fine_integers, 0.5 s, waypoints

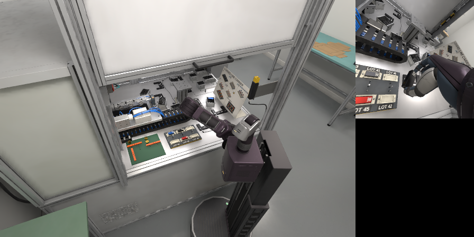R 278 -486 224, -2 2 -100, -9 -100 -2, 28, tips 13 11 105, 13 66 105, 5 38 53, -9 36 47, -18 35 43. Base. Camera 353 627 1252, 2 -72 -69, -100 -3 0
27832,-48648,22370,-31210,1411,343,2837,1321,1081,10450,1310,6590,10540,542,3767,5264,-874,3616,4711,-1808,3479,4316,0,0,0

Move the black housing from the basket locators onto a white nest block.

26575,-46955,15490,-29320,10215,1031,1304,1477,2792,10242,1453,4982,10233,542,3717,5331,-886,3644,4692,-1770,3477,4323,-20,3,-1
